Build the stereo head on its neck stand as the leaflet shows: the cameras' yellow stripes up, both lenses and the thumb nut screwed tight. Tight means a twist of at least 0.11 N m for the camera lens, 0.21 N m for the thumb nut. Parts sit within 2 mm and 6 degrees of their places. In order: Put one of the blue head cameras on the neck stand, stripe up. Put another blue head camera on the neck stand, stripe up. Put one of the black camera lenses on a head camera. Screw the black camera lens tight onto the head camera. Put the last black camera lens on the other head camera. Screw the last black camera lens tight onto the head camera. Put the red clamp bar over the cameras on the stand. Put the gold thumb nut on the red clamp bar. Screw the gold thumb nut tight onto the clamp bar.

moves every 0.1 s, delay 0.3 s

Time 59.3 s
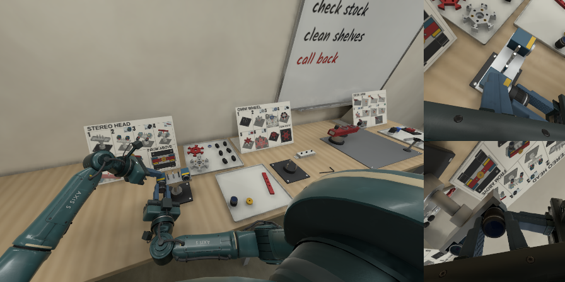C534 R449619341469500595432430478030e541617290 L447612351553573544564500423000e410588254

hold
hold
hold
hold
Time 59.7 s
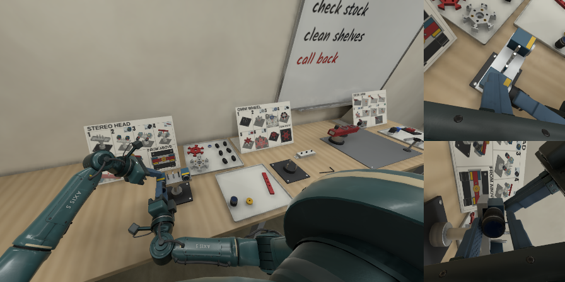C534 R449618341469500595483402495040e541618287 L447612351553573544564500423000e410588254

R500501501506500479500e500498508
R500501501513500458500
R499500500516500449500
R499500500516500449500e499495513
R500500500516500449500
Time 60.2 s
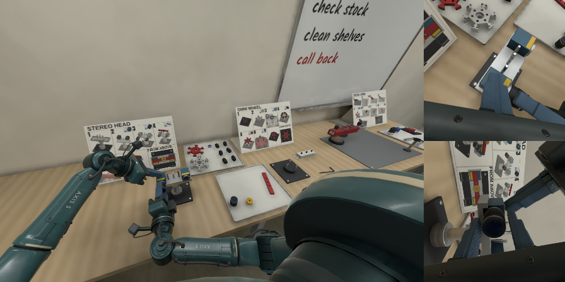C534 R449619341469500595473404492040e541618288 L447612351553573544564500423000e410588254

R500500501516500449500
R500500500516500449500e498494514
R500500500516500448500
R500500501516501448500
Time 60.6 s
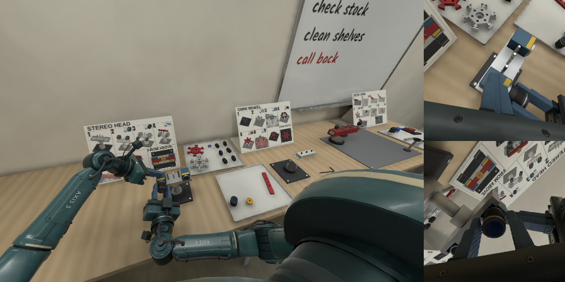C534 R449619341469500595412462472040e541615294 L447611351553573544564500423000e410588254

R499501501516501449500e496493513
R499501500516500449500
R500500501516500449500
R500500500515500449500e497491514
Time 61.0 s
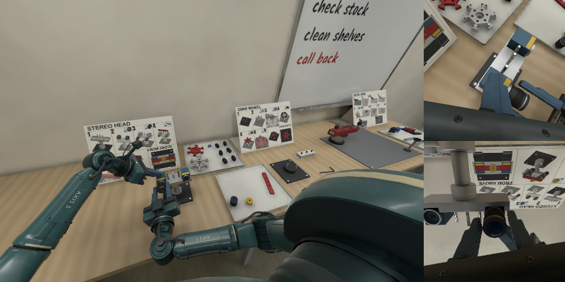C534 R449619341470500595413540472040e540612300 L447611351553573544564500423000e410588254

R500500500514500452494
R500500501510500470500
R500500501504500489494
hold
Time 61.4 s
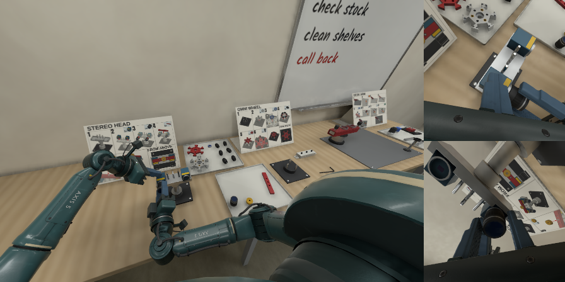C534 R449619341469501595466593488039e538609306 L447611351553573544564500423000e410588254

R500500500500501500494
hold
R500500500500500500494
hold
